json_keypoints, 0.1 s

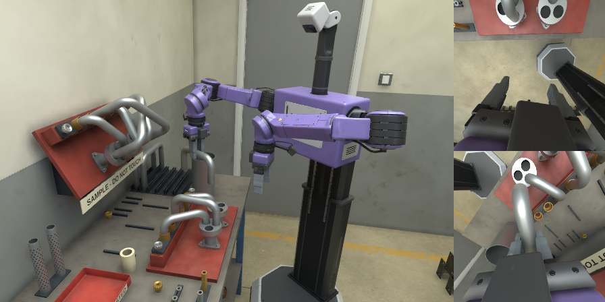R 472 -232 1077, 0 -2 -100, 99 12 0, 27. L 404 71 1051, 0 0 -100, -87 -50 0, 81. Base. Camera 1061 717 1523, -57 -74 -36, -79 61 2
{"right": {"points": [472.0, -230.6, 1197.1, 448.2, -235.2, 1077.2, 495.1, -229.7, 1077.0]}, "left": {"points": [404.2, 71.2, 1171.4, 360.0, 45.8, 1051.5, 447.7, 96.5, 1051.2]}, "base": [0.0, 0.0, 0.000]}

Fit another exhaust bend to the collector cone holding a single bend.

{"right": {"points": [485.5, -175.5, 1165.6, 467.4, -179.4, 1045.6, 503.8, -171.3, 1045.7]}, "left": {"points": [404.2, 71.3, 1171.4, 359.9, 45.9, 1051.6, 447.6, 96.5, 1051.2]}}
